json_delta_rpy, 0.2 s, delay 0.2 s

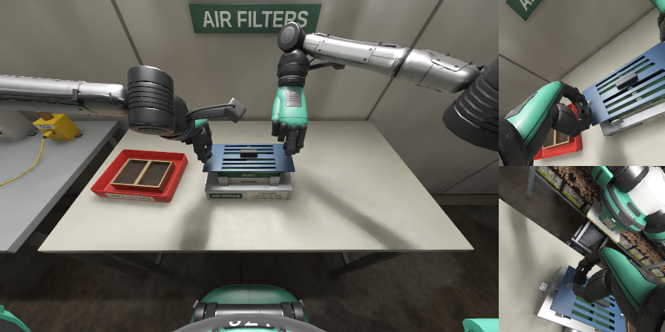R 468 -106 980, -1 1 -100, -100 4 1, 24, tips 15 27 124, 24 66 125, 7 66 125, -10 42 56, -22 42 51. L 445 113 975, 1 0 -100, -100 -7 -1, 24, tips 15 -27 124, 24 -66 125, 6 -67 125, -11 -43 56, -22 -42 51. Base. Head 0 41. Camera 145 0 1275, 65 0 -76, 0 -100 0

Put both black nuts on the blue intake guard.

{"right": {"grip": 0.09}, "left": {"position": {"x": 10.5, "y": -0.4, "z": 2.8}, "rotation": {"roll": -0.2, "pitch": 0.0, "yaw": 16.5}, "grip": 0.09}}
